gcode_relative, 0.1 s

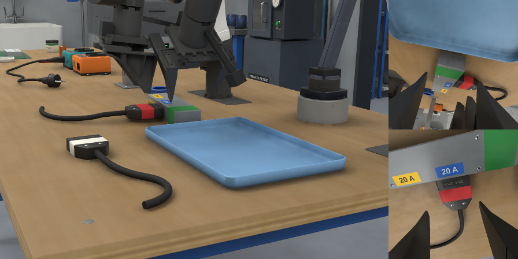R 318 -169 71, 12 -5 -99, 17 99 -3, 75. L 281 -38 70, -7 -57 -82, 100 -9 -3, 75. Camera 747 798 243, -48 -84 -24, -87 49 0

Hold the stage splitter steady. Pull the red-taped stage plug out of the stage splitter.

T1 G91 G1 X-0.2 Y0.4 Z0.0 A-0.1 B-0.1 C-0.1 S75.0
T2 G91 G1 X0.1 Y-0.7 Z0.1 A-0.1 B-0.1 C-0.1 S75.0
